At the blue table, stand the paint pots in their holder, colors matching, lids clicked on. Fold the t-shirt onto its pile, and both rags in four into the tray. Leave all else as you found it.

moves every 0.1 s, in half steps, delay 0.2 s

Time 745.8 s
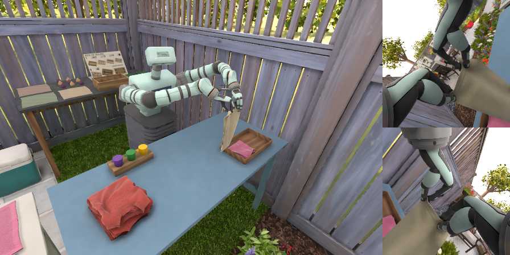C532 R558617479539591484582458461000t513530605i519543606m507542605e450603479 L573617489524593473482531593000t515470606i518457606m507457606e553587596

hold
hold
R496498499
hold
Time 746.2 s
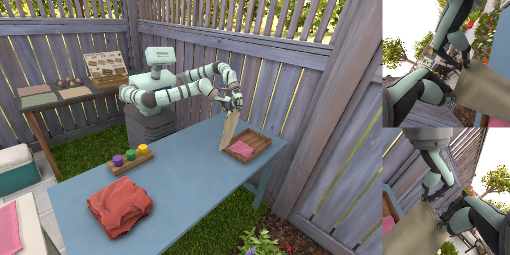C532 R558617479539591484582458461000t513530605i519543606m507542605e450603479 L573617489524593473482531593000t515470606i518457606m507457606e553587596

hold
hold
hold
hold
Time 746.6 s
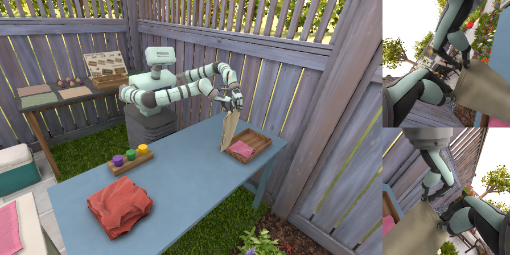C532 R558617479539591484582458461000t513530605i519543606m507542605e450603479 L573617489524593473482531593000t515470606i518457606m507457606e553587596

hold
hold
hold
hold
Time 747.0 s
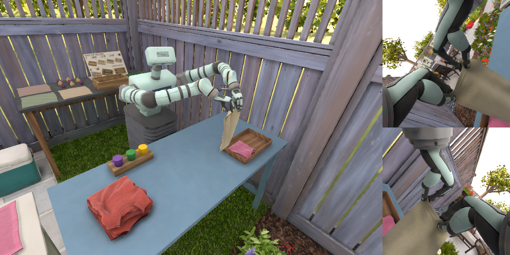C532 R558617479539591484582458461000t513530605i519543606m507542605e450603479 L573617489524593473482531593000t515470606i518457606m507457606e553587596

hold
hold
hold
hold
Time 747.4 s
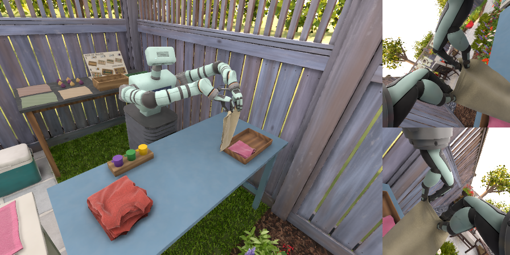C532 R558617479539591484582458461000t513530605i519543606m507542605e450603479 L573617489524593473482531593000t515470606i518457606m507457606e553587596

hold
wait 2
B502502502
B508511509
B518523519
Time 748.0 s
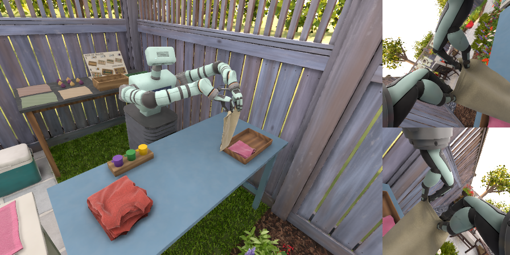C532 R558617479539591484582458461000t513530605i519543606m507542605e450603479 L573617489524593473482531593000t515470606i518457606m507457606e553587596

B526534528
B531541534
B533544537
B531541535
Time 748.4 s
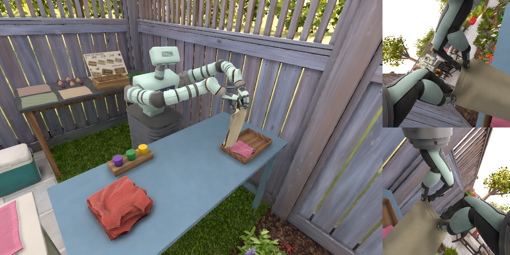C532 R573617486540590486583457465000t513530605i519543606m507542605e468603482 L588617497526593475477531592000t514470606i518457606m507457606e564587604

L486490502500500498500 B525534529
B518524520
B509512510
hold
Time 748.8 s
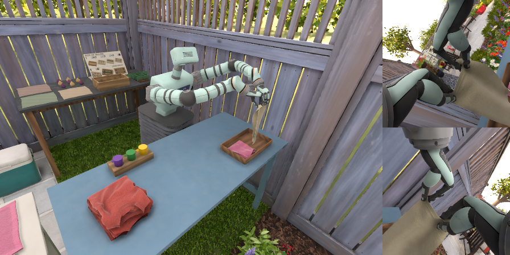C532 R609618506540591490587458474000t513530605i519543606m507542605e501603489 L622618518528593477467531589000t514470606i518457606m507457606e584587621

hold
hold
hold
hold
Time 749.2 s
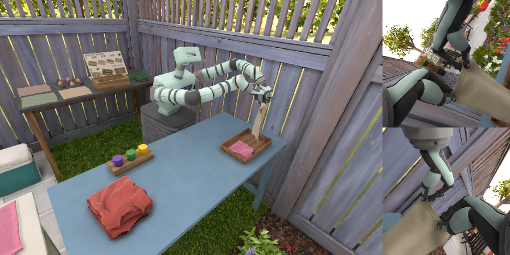C532 R612617509542590491587457475000t513530605i519543606m507542605e506603491 L625617521529593478466531589000t514470606i518457606m507457606e587586624

hold
hold
hold
R494496499
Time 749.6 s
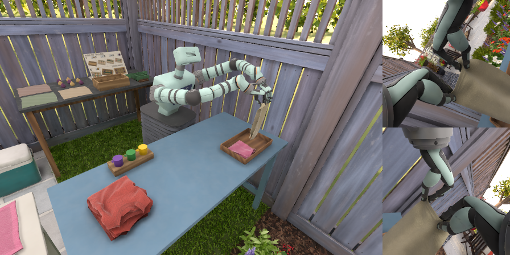C532 R613617510541591491587458475000t513530605i519543606m507542605e506603491 L626618522529593478466531589000t514470606i518457606m507457606e588587624

hold
R498498500
hold
hold
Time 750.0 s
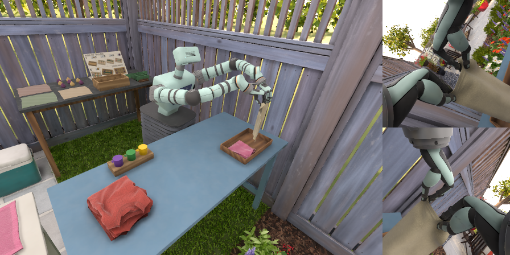C532 R612617509541591491587458475000t513530605i519543606m507542605e506603491 L625617521529593478466531589000t514470606i518457606m507457606e587587624

hold
hold
hold
hold
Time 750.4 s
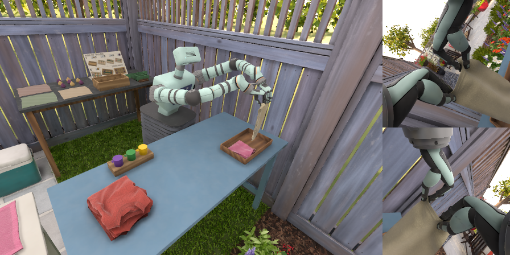C532 R613617509541591491587458475000t513530605i519543606m507542605e506603491 L625617522529593478466531589000t514470606i518457606m507457606e587587624

hold
hold
hold
hold
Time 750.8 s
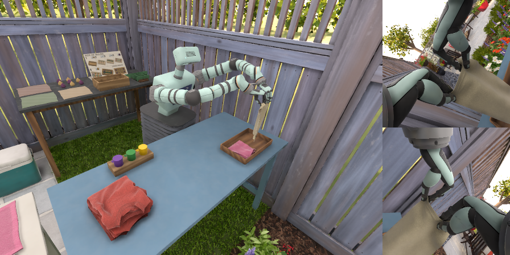C532 R613617509541591491587458475000t513530605i519543606m507542605e506603491 L625618522529593478466531589000t514470606i518457606m507457606e587587624

hold
hold
Le496492489
L496498501e486474490
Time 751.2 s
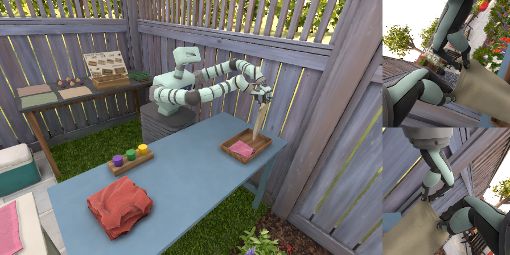C532 R613617509541591491587458475000t513530605i519543606m507542605e506603491 L625617522529593478466531589000t514470606i518457606m507457606e587587624

Le480464487
Le477462484
Le476464480
Le476466476
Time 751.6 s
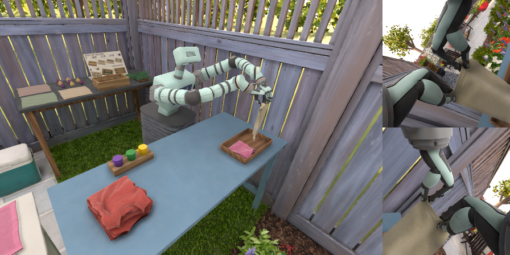C532 R613617509541591491587458475000t513530605i519543606m507542605e506603491 L625618521529593478466532589000t514470606i518458606m507457606e585581623

Le481476481
hold
hold
hold
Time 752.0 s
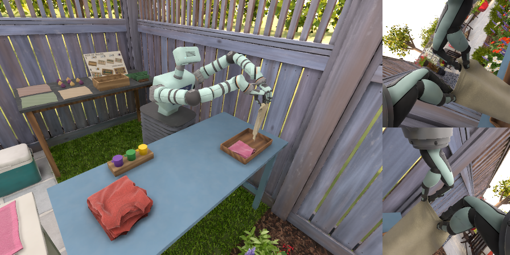C532 R613617509541591491587458475000t513530605i519543606m507542605e506603491 L625618521529593478466532589000t514470606i518458606m507457606e579573621

hold
hold
R500498500500502500500 L502498500500502500500
R504500497500506500500 L507498495500506500500
R511504496498510498500 L515502491498510498500
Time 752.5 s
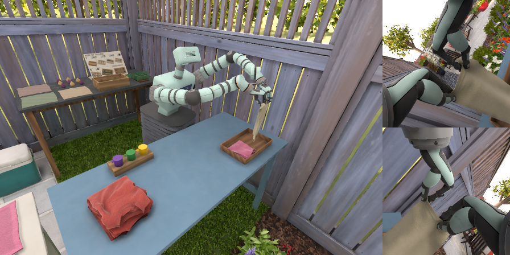C532 R613617509541591491587458475000t513530605i519543606m507542605e506603491 L625618521529593478466531589000t514470606i518458606m507457606e579573620

R517506493498514498500 L522506486498514498500
R519506495498516500500 L528508483498516498500
R521506494498518498500 L528508483498518498500
R521506492498518498500 L528506483498518498500
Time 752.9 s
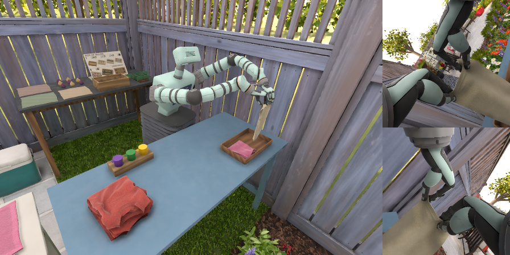C532 R616619508541590487585457469000t513530605i519543606m507542605e509604495 L629619519527593475473532591000t514470606i518458606m507457606e583579619

R519506493498518498500 L526506484498518498500
R519506493498516498500 L526506484498516498500
R517506493498514498500 L524506484498516498500
R510502496498512498500 L514502487498512498500
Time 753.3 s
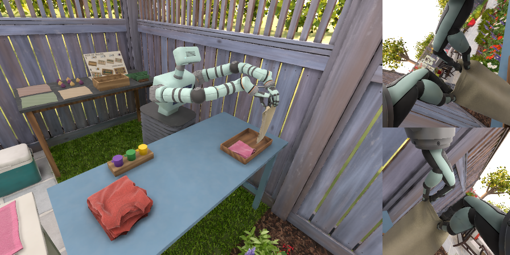C532 R621621506539590480580457459000t513530605i519543606m507542605e514604502 L636621515524593471485533593000t514470606i518458606m507457606e588591614

R504500497498508498500 L507502493498508498500
hold
L496496501500500498500
hold
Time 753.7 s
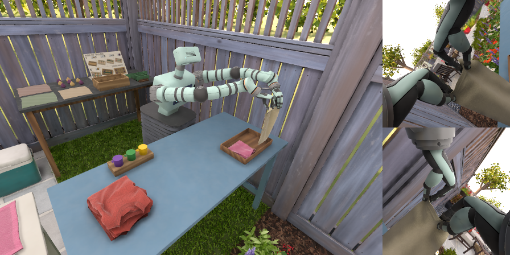C532 R625622505537590476576455452000t513530605i519543606m507542605e518605509 L640622512522592467494534594000t514470606i518458606m507457606e588599607

hold
hold
hold
R494496499
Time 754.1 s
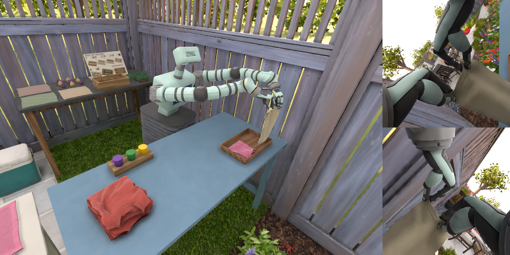C532 R625622505538589476576455452000t513530605i519543606m507542605e518605509 L640622512522592467495535594000t514470606i518458606m507457606e588599607

hold
hold
hold
hold
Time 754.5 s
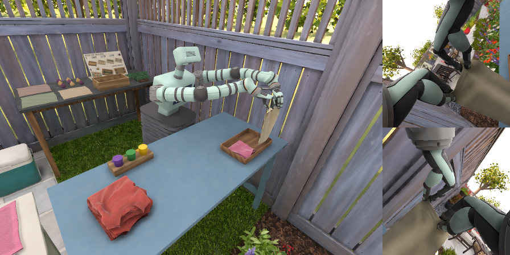C532 R625622505538589476576455452000t513530605i519543606m507542605e518605509 L640622512522592467495535594000t514470606i518458606m507457606e588599607

hold
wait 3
R493502497 L496502501
R495508497 L496510499
R497518494 L497518496e502528488
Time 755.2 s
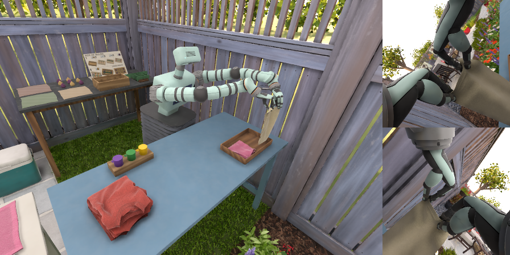C532 R625622505538589476576455452000t513530605i519543606m507542605e518605509 L640622512522592467495535594000t515470606i518457606m507457606e588599607

R495526493 L497526494
R491530497502500500500 L494532499
R487530504504500501500 L487530506502498502500
R480524514504498501500 L478522516504498501500
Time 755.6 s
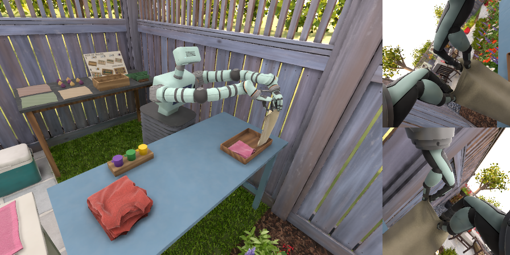C532 R625627504538589475576455453000t513530605i519543606m507542605e518607508 L641627511522592467495535594000t515470606i518457606m507457606e589603606

R473518519504496501500 L473518523504498501500
R473516519505496503500 L472516525507496503500
R475518518507496505500e493504485 L473516523507496503500
R474518516509494505500 L475518522507494505500
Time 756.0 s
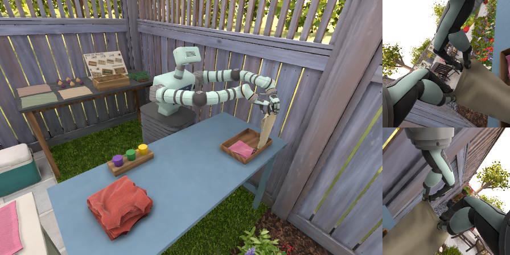C532 R622633506537590479577457452000t513530605i519543606m507542605e516610503 L638633514522593470493532594000t515470606i518457606m507457606e591603612

R476518516509494505500 L475520522509494505500
R476520516507494505500 L475518520509494505500e496482511
R476520516507492505500 L475520522509494505500
R476520514507492505500 L473520521507492505500
